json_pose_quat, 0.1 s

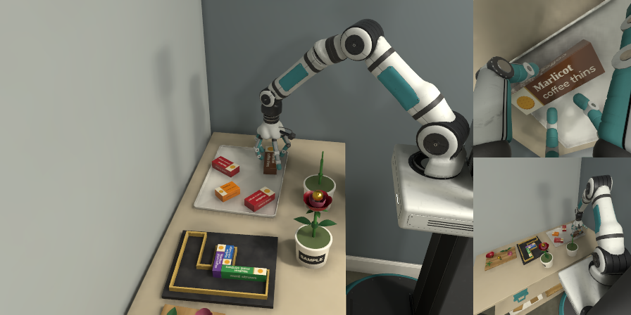R 591 -247 50, 0 0 -100, 99 11 0, 69, tips 0 -43 146, 113 -37 129, 25 34 146, -25 34 147, -113 -37 129. Base. Camera 383 1136 1001, 20 -80 -57, -97 -22 -3
{"arm": {"position": [0.591, -0.247, 0.050], "rotation": [0.000, -0.666, -0.746, 0.000], "gripper": 0.069, "thumb": [0.000, -0.043, 0.146], "index": [0.113, -0.037, 0.129], "middle": [0.025, 0.034, 0.146], "ring": [-0.025, 0.034, 0.147], "little": [-0.113, -0.037, 0.129]}, "base": [0.000, 0.000, 0.000]}

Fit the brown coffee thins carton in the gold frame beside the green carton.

{"arm": {"position": [0.591, -0.247, 0.037], "rotation": [-0.001, -0.666, -0.746, -0.001], "thumb": [0.000, -0.042, 0.146], "middle": [0.025, 0.035, 0.146]}}
